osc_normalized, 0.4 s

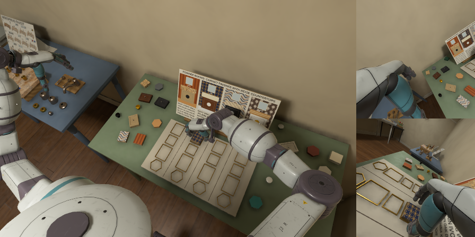R 627 98 69, -1 0 -100, 0 100 0, 66, tips 22 15 153, 34 101 155, 9 101 154. L 438 674 483, 0 0 -100, -100 0 0, 119, tips 21 14 152, 34 -129 154, 9 -130 154. Base. Camera 160 -197 1143, 41 35 -84, 49 -86 -13

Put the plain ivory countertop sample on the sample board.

[0.069, -0.466, 0.023, -0.001, -0.006, 0.001, -0.11, 0.000, 0.000, 0.000, 0.000, 0.000, 0.000, 0.000, 0.000, 0.000, 0.000, 0.000, 0.000, 0.000, 0.000, 0.000, -1.00, 0.000, 0.000, 0.000, 0.000, 0.000, 0.000, 0.000, 0.000, 0.000, 0.000, 0.000, 0.000]
